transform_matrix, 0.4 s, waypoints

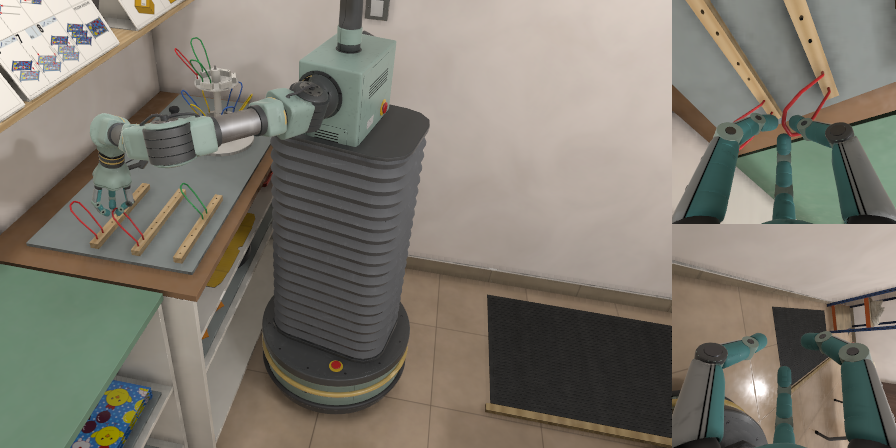R -90 -394 469, -63 -53 -57, -78 42 47, 45, tips 0 -31 147, 27 15 146, -27 16 147. L 481 466 891, 17 4 -98, -96 -22 -18, 16, tips 0 15 147, 14 -8 146, -14 -8 147. Base. Camera -494 1366 1781, 29 -75 -60, -92 -39 5
right matrix: 0.010 -0.779 -0.627 -0.090 -0.736 0.419 -0.532 -0.394 0.677 0.466 -0.569 0.469; gripper: 0.045; thumb: 0.000 -0.031 0.147; index: 0.027 0.015 0.146; middle: -0.027 0.016 0.147
left matrix: 0.219 -0.960 0.174 0.481 -0.976 -0.215 0.040 0.466 -0.001 -0.179 -0.984 0.891; gripper: 0.016; thumb: 0.000 0.015 0.147; index: 0.014 -0.008 0.146; middle: -0.014 -0.008 0.147
base: 0.000 0.000 0.000

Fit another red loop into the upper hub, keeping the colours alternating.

right matrix: 0.010 -0.779 -0.626 -0.090 -0.737 0.418 -0.532 -0.394 0.676 0.467 -0.570 0.469; index: 0.026 0.016 0.146; middle: -0.027 0.016 0.146
left matrix: 0.219 -0.960 0.175 0.482 -0.976 -0.215 0.040 0.467 -0.001 -0.179 -0.984 0.888; gripper: 0.001; thumb: 0.000 0.008 0.147; index: 0.008 -0.005 0.146; middle: -0.006 -0.003 0.147
